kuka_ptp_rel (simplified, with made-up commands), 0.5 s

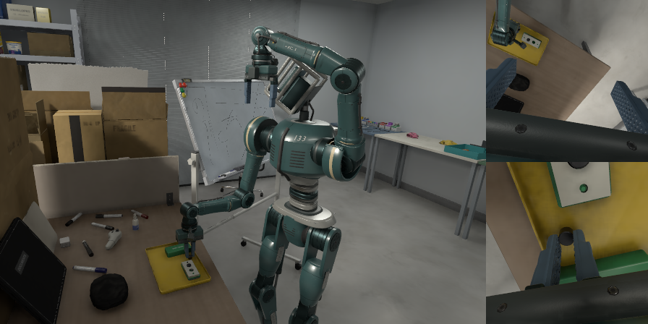R joints 8 4 1 88 4 -96 104, 412 -258 25, 0 0 -100, 96 -26 0, 16. L joints 157 9 -103 74 154 -108 68, 288 1 708, 0 0 -100, 0 100 0, 110. Torso joints 499. Base. Camera 1054 777 809, -64 -71 -28, -75 66 4

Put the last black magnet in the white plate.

R: PTP_REL {A1 2.01, A2 -1.21, A3 -0.90, A4 4.40, A5 -1.09, A6 -6.35, A7 1.14}
R: GRIP(0.0)
L: PTP_REL {A1 -0.03, A2 0.05, A3 -0.02, A4 0.02, A5 -0.02, A6 0.00, A7 -0.04}
